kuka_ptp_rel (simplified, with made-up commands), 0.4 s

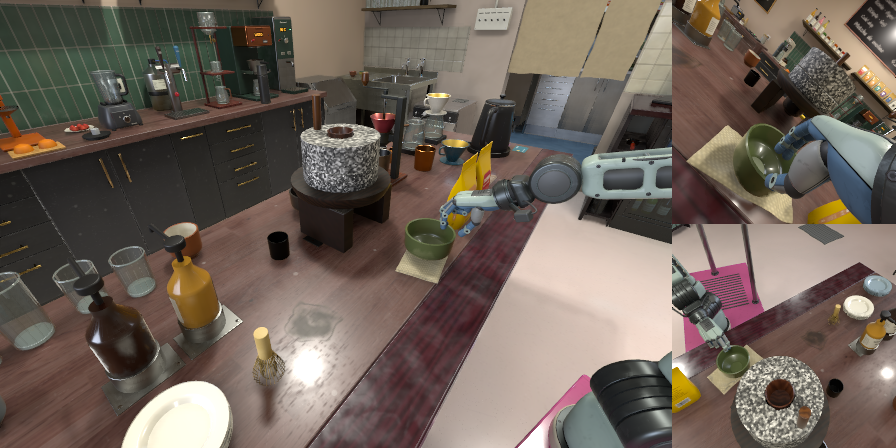R joints -50 -26 -35 130 -8 20 -8, 678 4 1011, 24 12 -96, 87 41 26, 27, tips 12 19 104, 20 58 106, 5 58 105, -9 34 49, -19 35 45. Camera 323 547 1406, 71 -45 -54, -54 -84 -1

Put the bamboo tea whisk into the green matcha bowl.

PTP_REL {A1 6.44, A2 5.62, A3 14.80, A4 -5.32, A5 -0.61, A6 5.63, A7 10.45}
GRIP(39.4)
SET_thumb({thumb_x -0.6, thumb_y 1.3, thumb_z 0.2})
SET_ring({ring_x 0.1, ring_y 0.3, ring_z 2.5})
SET_little({little_x -0.3, little_y -0.3, little_z 1.4})
